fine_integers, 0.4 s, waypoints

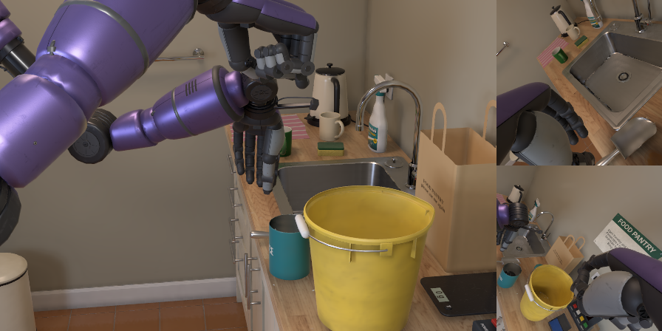R 719 -332 584, 12 8 -99, 81 57 14, 0, tips 57 136 165, 51 193 212, 9 70 112, -17 66 103, -38 66 95. L 805 263 182, -5 -10 -99, -16 -98 11, 32, tips 27 -53 218, 37 -111 219, 7 -111 219, -22 -112 212, -48 -116 191. Camera 551 -1501 945, 11 92 -37, 99 -12 -1
71890,-33224,58433,14204,27231,1979,0,5719,13626,16515,5056,19273,21227,929,7039,11169,-1748,6574,10257,-3811,6602,9511,80506,26323,18218,30230,-2540,-639,3200,2662,-5285,21776,3693,-11084,21911,674,-11126,21886,-2236,-11187,21222,-4843,-11596,19134

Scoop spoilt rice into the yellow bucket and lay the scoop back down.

done
